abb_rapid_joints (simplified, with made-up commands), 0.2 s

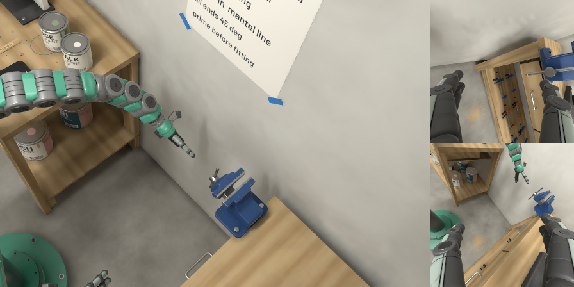R joints 46 -2 17 26 15 28 -39, 393 -354 1178, 47 58 -66, 88 -24 41, 126, tips 0 -75 146, 12 74 147, -12 74 147. L joints 19 17 -15 17 86 15 51, 862 68 895, 53 -56 -64, 2 -75 67, 126, tips 0 75 146, 12 -74 147, -12 -74 147. Camera 479 -628 2384, 29 40 -87, 92 -37 14
T_ROB_R: MoveAbsJ [46.3,-1.5,16.7,26.3,15.2,27.9,-39.0], v10, fine, tool0;
T_ROB_R: g_MoveTo 126.1;
T_ROB_R: Set_thumb [0.0,-74.9,145.6];
T_ROB_R: Set_index [11.5,73.6,146.7];
T_ROB_R: Set_middle [-11.5,73.6,146.7];
T_ROB_L: MoveAbsJ [19.2,17.2,-14.5,17.4,85.9,14.5,51.3], v10, fine, tool0;
T_ROB_L: g_MoveTo 126.1;
T_ROB_L: Set_thumb [0.0,75.1,145.6];
T_ROB_L: Set_index [11.5,-74.0,146.6];
T_ROB_L: Set_middle [-11.5,-74.0,146.6];

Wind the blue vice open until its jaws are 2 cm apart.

Stop;
